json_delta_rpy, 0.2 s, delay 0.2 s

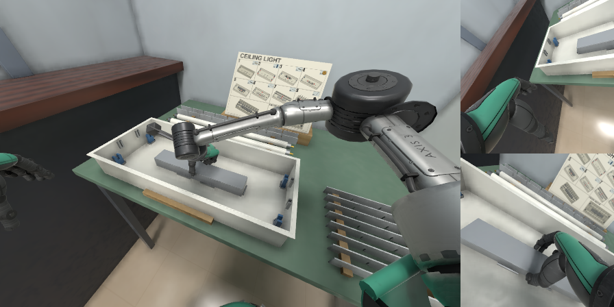R 547 -67 50, 11 12 -99, 76 -65 0, 55, tips 15 12 125, 23 82 126, 7 82 126, -10 40 66, -21 39 59. L 461 285 141, 0 0 -100, -100 0 0, 96, tips 15 12 123, 21 -106 124, 4 -106 125, -13 -107 122, -28 -104 102. Base. Head -19 31. Camera 164 -29 436, 70 -28 -65, -32 -95 6

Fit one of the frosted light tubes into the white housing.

{"right": {"position": {"x": 16.5, "y": -11.4, "z": 27.8}, "rotation": {"roll": -1.7, "pitch": -0.5, "yaw": 0.0}, "grip": 0.35, "thumb": {"thumb_x": 1.1, "thumb_y": 3.6, "thumb_z": -1.0}, "index": {"index_x": 0.1, "index_y": -0.1, "index_z": -1.0}, "middle": {"middle_x": 0.0, "middle_y": -11.1, "middle_z": -0.3}, "ring": {"ring_x": 0.0, "ring_y": -0.1, "ring_z": -2.1}, "little": {"little_x": -0.6, "little_y": 0.9, "little_z": -1.5}}}
